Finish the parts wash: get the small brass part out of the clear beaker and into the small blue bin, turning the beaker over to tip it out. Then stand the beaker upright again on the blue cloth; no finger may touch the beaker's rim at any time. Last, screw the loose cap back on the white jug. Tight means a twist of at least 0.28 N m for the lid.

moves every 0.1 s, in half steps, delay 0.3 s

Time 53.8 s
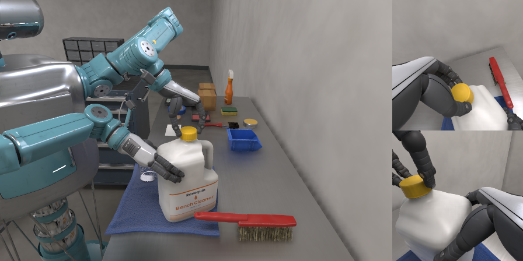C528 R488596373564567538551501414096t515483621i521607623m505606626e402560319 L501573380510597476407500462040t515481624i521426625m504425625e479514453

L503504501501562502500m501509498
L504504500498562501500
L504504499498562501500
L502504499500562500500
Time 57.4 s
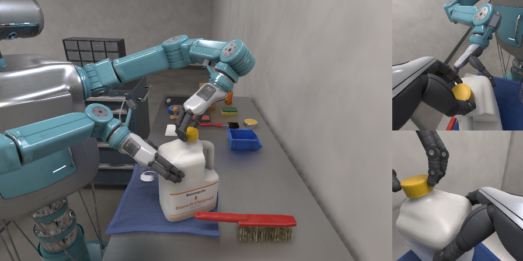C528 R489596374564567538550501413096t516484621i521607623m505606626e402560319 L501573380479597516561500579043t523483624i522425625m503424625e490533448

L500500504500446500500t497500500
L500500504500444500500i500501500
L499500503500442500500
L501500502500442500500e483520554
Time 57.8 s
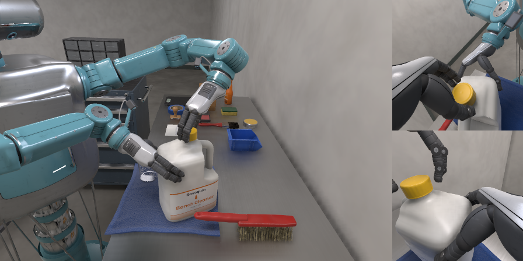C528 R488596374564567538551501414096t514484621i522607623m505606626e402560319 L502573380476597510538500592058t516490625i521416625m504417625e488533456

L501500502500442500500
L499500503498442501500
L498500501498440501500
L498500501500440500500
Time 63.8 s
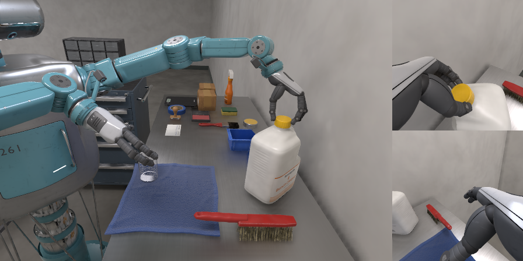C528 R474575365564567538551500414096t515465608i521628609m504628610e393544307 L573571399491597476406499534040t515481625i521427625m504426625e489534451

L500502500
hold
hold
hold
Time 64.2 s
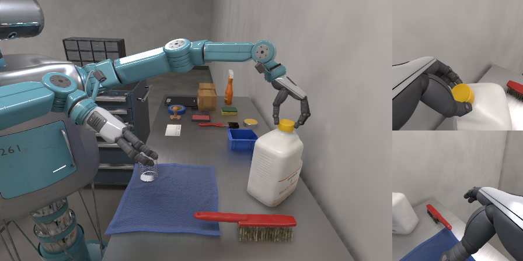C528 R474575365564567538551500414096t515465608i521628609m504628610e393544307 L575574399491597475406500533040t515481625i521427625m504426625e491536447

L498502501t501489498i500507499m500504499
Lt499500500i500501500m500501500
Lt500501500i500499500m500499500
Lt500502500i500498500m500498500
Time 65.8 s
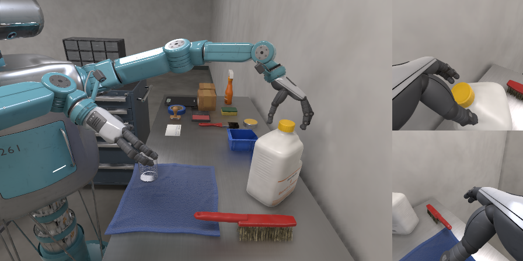C528 R474575365564567538551500414096t515465608i521628609m504628610e393544307 L575574399491597475405500533081t515501625i521405626m504406625e491536447

L499488503
L500470506
L489448511
L467432515
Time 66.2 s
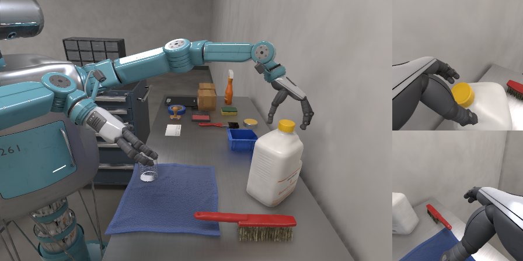C528 R474575365564567538551500414096t515465608i521628609m504628610e393544307 L575574399491597476405500533080t515501625i521405626m504406625e491536447

L453436517
L451452513
L466472507
L486488501
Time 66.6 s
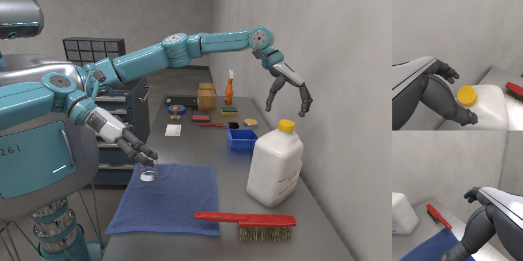C528 R474575365564567538551500414096t515465608i521628609m504628610e393544307 L572565401491597475405500533080t515500625i521405626m504406625e489532450

hold
hold
hold
hold
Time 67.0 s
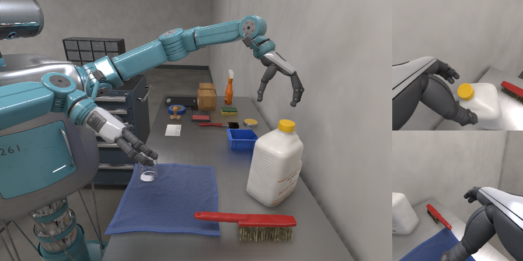C528 R474575365564567538551500414096t515465608i521628609m504628610e393544307 L565557403491597476405500532080t515500625i521405626m504406625e486529458

L500500500
hold
hold
hold
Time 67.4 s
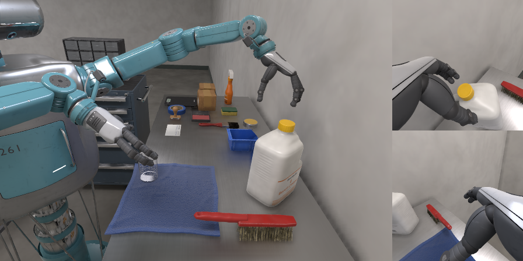C528 R474575365564567538551500414096t515465608i521628609m504628610e393544307 L565557403491597475405500533080t515500625i521405626m504406625e486529458

hold
hold
hold
hold
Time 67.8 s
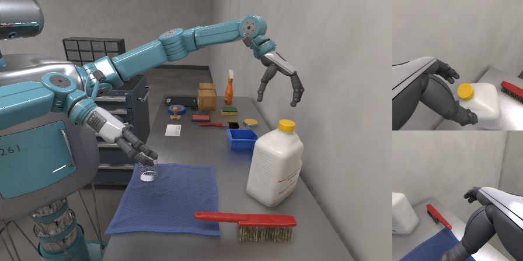C528 R474575365564567538551500414096t515465608i521628609m504628610e393544307 L565557403491597476405500533080t515500625i521405626m504406625e486529458

done
